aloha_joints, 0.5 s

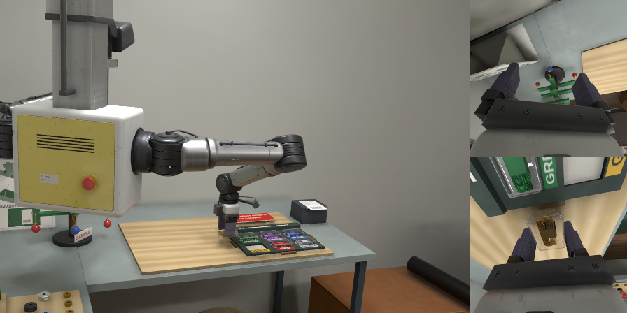R joints 93 64 -124 112 78 -61 -69, 429 -358 834, 0 0 -100, -86 -50 0, 51. L joints 87 43 -72 87 87 -105 44, 585 272 1085, 0 0 -100, 0 -100 0, 94. Torso joints 320. Base. Camera -1318 -595 1493, 97 12 -22, 14 -99 7
[1.518, 0.743, -1.261, 1.518, 1.516, -1.841, 0.761, 1.00, 1.624, 1.110, -2.164, 1.962, 1.368, -1.059, -1.199, 0.54, 0.320, 0.000, 0.000, 0.000]

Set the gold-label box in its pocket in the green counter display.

[1.514, 0.744, -1.263, 1.517, 1.513, -1.837, 0.760, 1.00, 1.619, 1.274, -2.180, 1.810, 1.435, -1.023, -1.526, 0.51, 0.324, 0.000, 0.000, 0.000]
